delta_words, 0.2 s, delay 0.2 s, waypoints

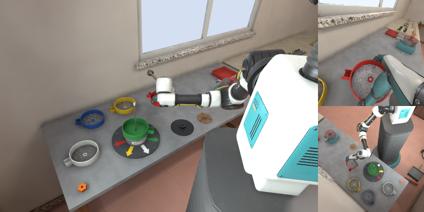R 33 676 920, -33 91 27, 64 0 77, 96, tips 16 -23 117, 21 118 117, 3 118 119, -12 115 116, -29 108 100. Base. Camera 790, 2 63 78, 100 -3 0

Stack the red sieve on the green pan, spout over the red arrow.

R left 36 up 62 near 43 ccw 17t498509503i499490504m500491502r501496502 B500500500
